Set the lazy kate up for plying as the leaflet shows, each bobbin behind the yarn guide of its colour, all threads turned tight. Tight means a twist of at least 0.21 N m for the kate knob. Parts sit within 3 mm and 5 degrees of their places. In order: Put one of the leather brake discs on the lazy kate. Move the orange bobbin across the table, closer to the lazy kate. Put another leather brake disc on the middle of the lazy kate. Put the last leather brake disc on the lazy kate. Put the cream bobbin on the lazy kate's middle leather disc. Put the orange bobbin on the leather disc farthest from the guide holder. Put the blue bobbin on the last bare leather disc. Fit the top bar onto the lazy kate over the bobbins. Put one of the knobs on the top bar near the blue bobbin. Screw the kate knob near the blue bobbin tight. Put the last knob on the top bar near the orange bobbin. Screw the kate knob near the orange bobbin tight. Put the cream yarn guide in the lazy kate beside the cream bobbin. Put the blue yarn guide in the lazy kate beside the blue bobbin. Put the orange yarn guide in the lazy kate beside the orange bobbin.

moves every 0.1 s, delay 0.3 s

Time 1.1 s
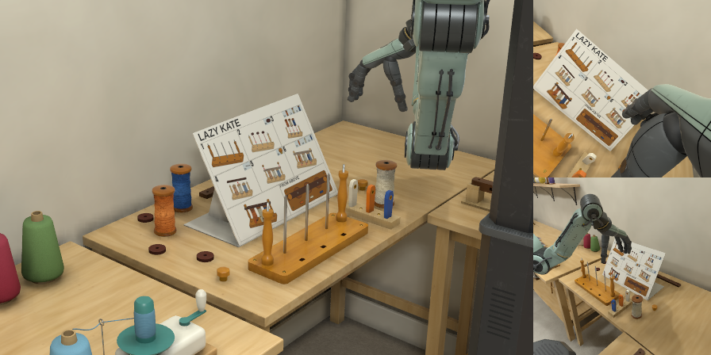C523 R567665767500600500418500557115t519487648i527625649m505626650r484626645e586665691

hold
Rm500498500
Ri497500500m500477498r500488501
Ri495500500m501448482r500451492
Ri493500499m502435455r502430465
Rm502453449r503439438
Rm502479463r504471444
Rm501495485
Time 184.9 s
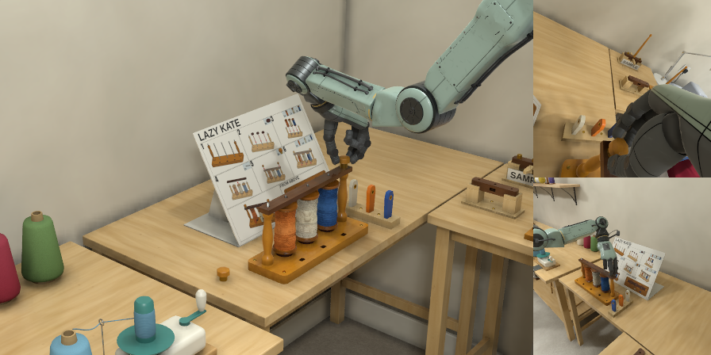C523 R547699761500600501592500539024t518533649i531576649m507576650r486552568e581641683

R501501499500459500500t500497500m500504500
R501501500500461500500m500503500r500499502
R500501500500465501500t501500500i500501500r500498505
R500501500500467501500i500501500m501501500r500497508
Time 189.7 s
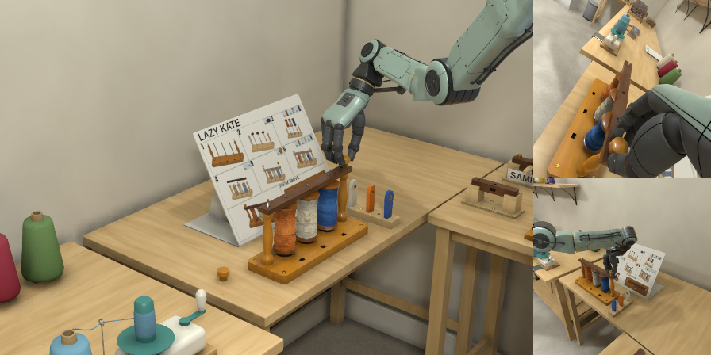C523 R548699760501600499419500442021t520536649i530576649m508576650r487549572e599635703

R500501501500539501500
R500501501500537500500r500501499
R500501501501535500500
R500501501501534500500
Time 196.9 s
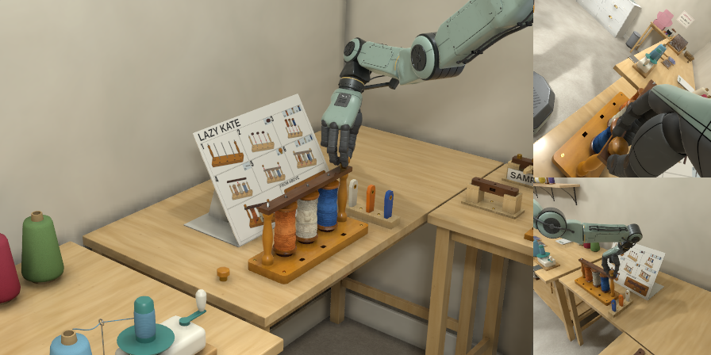C523 R548700761500600500452500412024t519534649i531577650m508577651r487548579e591622713

Rt502518496i499495498m500492497r500500496
Rt501514497m500493498
R500500500500509500500t501512497m500492497r500500497
R500500500500521500500r500500497
R500500500500529500500m499492497r500500497
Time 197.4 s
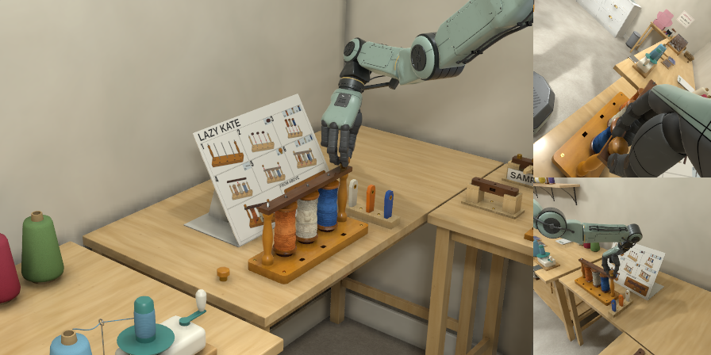C523 R548700761500600500452500412021t520536648i531576650m508576650r487548577e591622713

R500500500500531500500t501515496i499493498m499491497r500501497
R500501500500534500500t501517495i498492498m499490496r500501497
R500501500500538500500t502518495r500501497
R500500500500539501500r500501497
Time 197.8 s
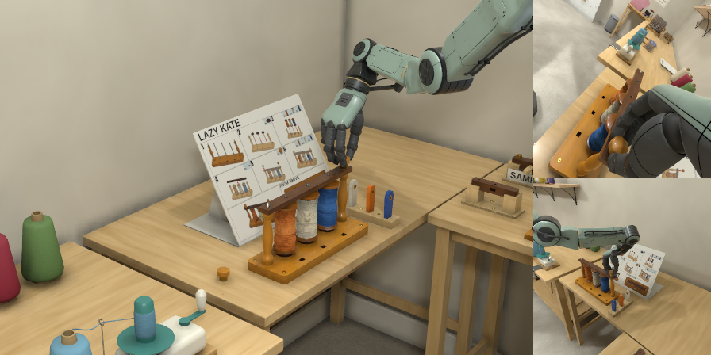C523 R548700761501600500430500428021t520536648i531576650m509576650r487548573e596630707

R500500500501539501500
R500501500501539500500
R499501500500538500500i499491497r500502499
R499500500500536500500
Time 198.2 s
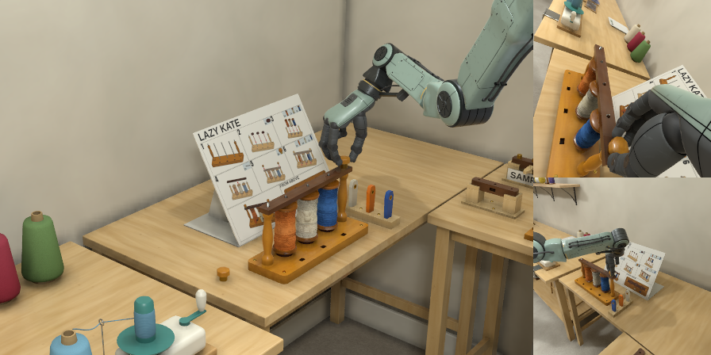C523 R548700760500600499403500476021t520536648i530576650m508575650r486550569e604643692

R499500500501534500500
R500501500501533500500
R500500500500532500500
R499500501500530500500
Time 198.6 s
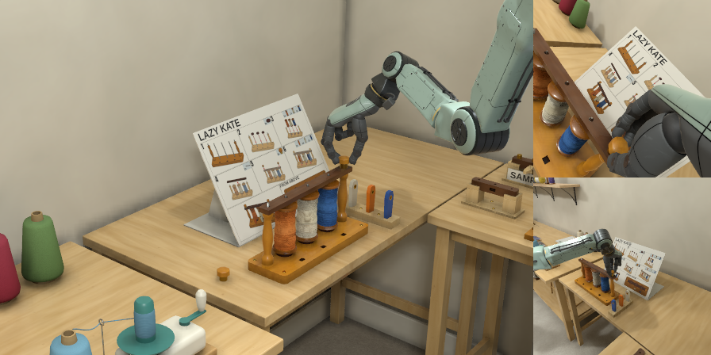C523 R548700760500600499406501533020t520536649i531576650m508575650r486552568e609652676

R499500501500530500500
R500500500501530500500
R500500501501529500500
R500500501500529500500
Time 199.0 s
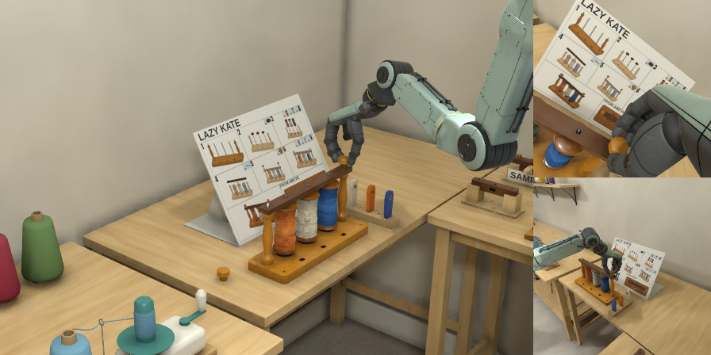C523 R548700760500600499432501573020t520536649i531575649m508575650r486552568e610655666

R500500501500530500500
R500501501500531499500
R500501501500532499500
R500500501500533500500t500518494i499492498
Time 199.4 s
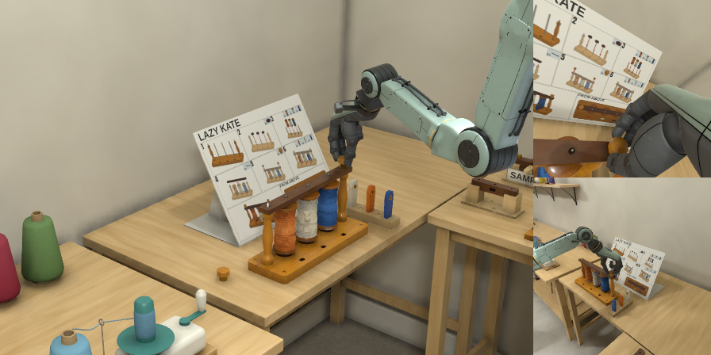C523 R548700760499600500471500596020t520536649i531575649m508575650r486552568e608656662

R500500501500533500500
R500501501499535499500
R500501501499538499500
R500500500499539499500
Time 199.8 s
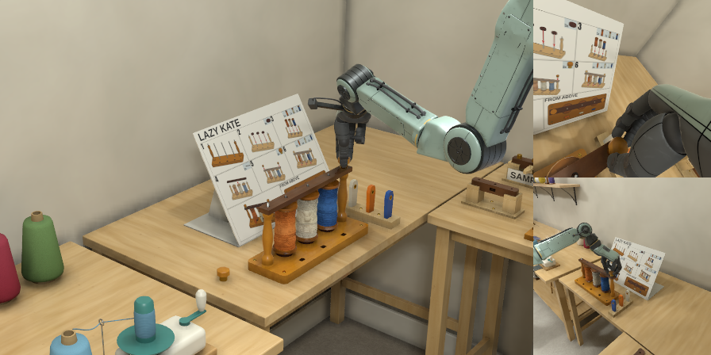C523 R547700760499600500519500598020t520536649i531575649m508575650r486552568e602654665

R500500500499540499500t503520495i498494498m500492497
R501501500499541500500
R501500500499537500500
R501500500498522499500
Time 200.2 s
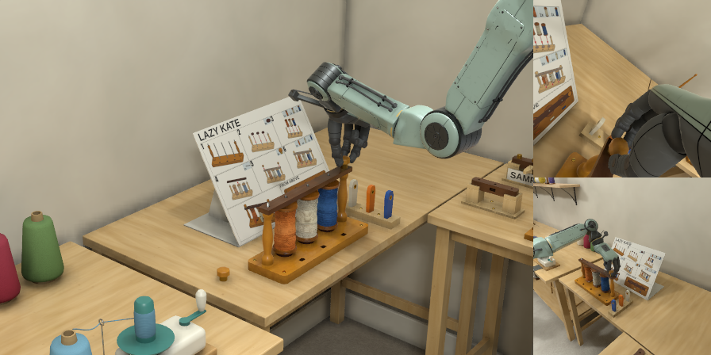C523 R547700760499600501568500574020t518535648i531574649m508575650r486552568e590648673

Rt504519495m500491497
hold
hold
R501500500500499500500t503513496i499495498m500493497
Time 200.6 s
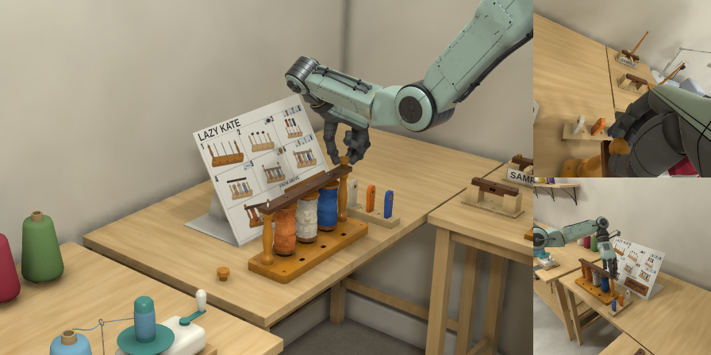C523 R547700761500600501595500532020t517536648i530575650m508576650r486552568e580639684

R501501500500498500500t500504499i500498499m500498499
R501501500499496500500t499500500i500501500m500501500
R500500500499491500500t499500500
R500501500500478500500t499500500i500501500m500501500
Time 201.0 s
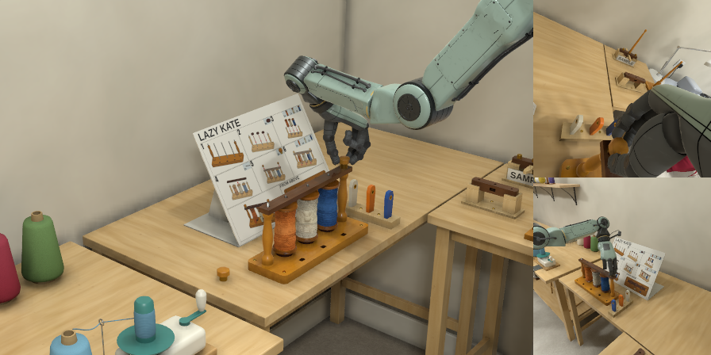C523 R547700760500600501595500532021t519535649i531575650m508575650r486552568e580639684

R500501499500466500500t499500500i500501500m500501500
R501500499500461500500t500497500i500503500m500504500
R501500499500460501500t500495499i500505500m500507499r500498504
R501500500501460501500t501496499m500505499r500499506
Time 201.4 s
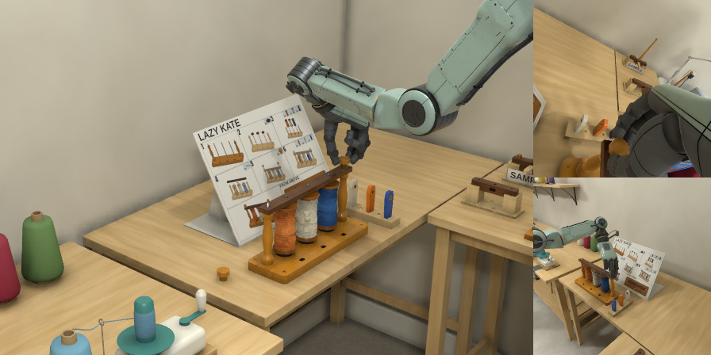C523 R547700761500600500587500548024t518533649i531576650m508577650r486552568e583642681

R500500500501461501500t501499500m500502500r500499506
R499500500500464500500r500499506
R500500500500467500500i500501500r500498505
R500500500501468501500r500498505
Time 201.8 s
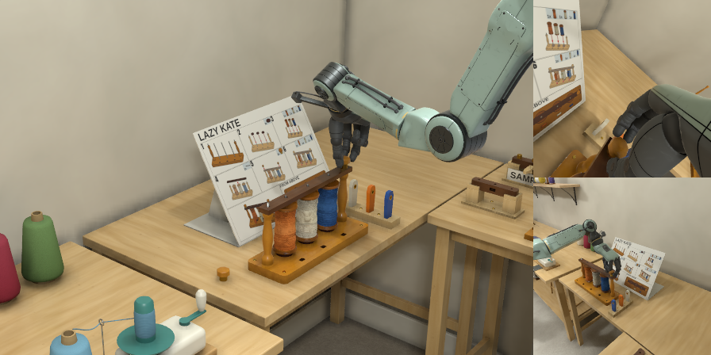C523 R548700761500600500545500589033t518529648i531580649m508583649r487551571e596652669

R500501500500469501500
R500500500500469501500
R500500500500470501500
R500500500500470501500
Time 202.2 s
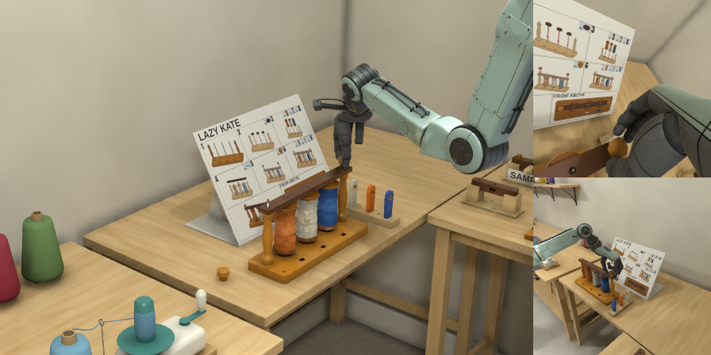C523 R547700761500600500494500600034t519530649i531582650m508583650r487549578e605655663

R500500500500470501500
R500500500500470501500
R500500500499471500500
R500500500499469500500
